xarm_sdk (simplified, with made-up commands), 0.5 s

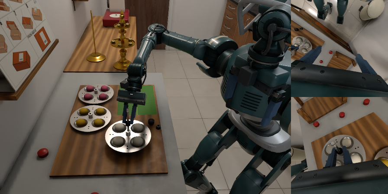R 492 -176 128, 41 54 -74, 79 -61 0, 20. L 309 170 391, 0 0 -100, 0 100 0, 110. Base. Camera 740 453 729, -37 -72 -58, -90 44 3
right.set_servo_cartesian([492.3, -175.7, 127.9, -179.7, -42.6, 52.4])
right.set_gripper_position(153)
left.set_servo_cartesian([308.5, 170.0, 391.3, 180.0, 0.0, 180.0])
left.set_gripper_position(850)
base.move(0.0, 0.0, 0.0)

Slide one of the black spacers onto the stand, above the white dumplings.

right.set_servo_cartesian([492.5, -175.9, 94.8, -179.8, -42.5, 52.4])
right.set_gripper_position(3)
left.set_servo_cartesian([308.5, 170.1, 391.0, 180.0, -0.1, 180.0])
base.move(-0.1, 0.0, 0.0)
